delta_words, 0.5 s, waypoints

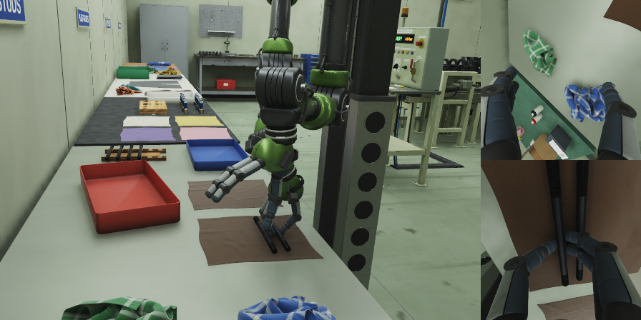R 113 479 992, -14 99 -3, -97 -14 -21, 10, tips 0 -13 144, 12 14 146, -12 14 146. L 18 313 733, -48 82 -31, 70 57 44, 126, tips 0 75 145, 12 -74 147, -12 -74 147. Base. Camera 1316, 1 29 96, 100 -4 0

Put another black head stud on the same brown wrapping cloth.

R up 1 away 1 tipaway 0 open 12t500492502i500503500m500503500 L right 0 tipaway 0 B500500500
